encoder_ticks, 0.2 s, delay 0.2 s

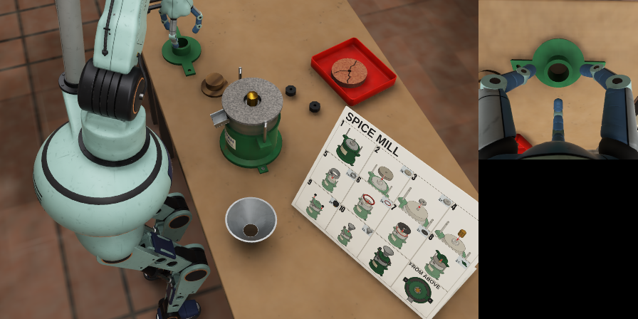R joints -59 34 112 -14 31 11, 218 398 76, 0 0 -100, 50 86 0, 78, tips 0 -47 146, 40 23 147, -41 23 146. Torso joints 269. Base. Camera -63 -894 1275, 20 54 -82, 94 -34 0
1382,2430,3320,1888,2399,2169,78,0,-47,146,40,23,147,-41,23,146,269,0,0,2048

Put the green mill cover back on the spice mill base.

1388,2486,3315,1864,2349,2190,78,0,-47,146,41,23,147,-41,23,146,269,0,0,2048
